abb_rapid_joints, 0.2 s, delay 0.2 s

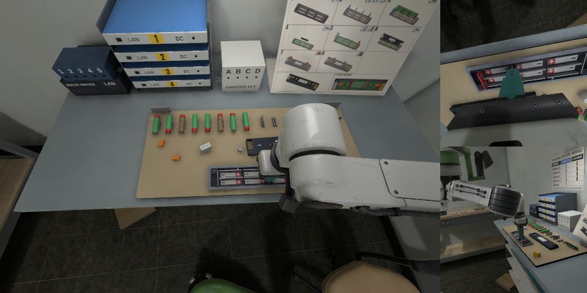R joints 42 80 -110 142 69 -86 82, 652 124 36, 0 0 -100, -35 94 0, 1. Torso joints 432. Base. Head 18 65. Camera 500 214 471, 40 13 -91, 31 -95 0
MoveAbsJ [42.0,80.4,-109.6,141.7,68.8,-85.7,81.6], vmax, fine, tool0;
g_MoveTo 1.5;
Set_torso [432.0];
Set_base [0.0,0.0,0.0];
Set_head [18.1,65.0];

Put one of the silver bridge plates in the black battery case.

MoveAbsJ [41.9,80.3,-109.7,141.5,68.7,-85.7,81.5], vmax, fine, tool0;
g_MoveTo 15.5;
Set_base [0.1,0.1,0.0];
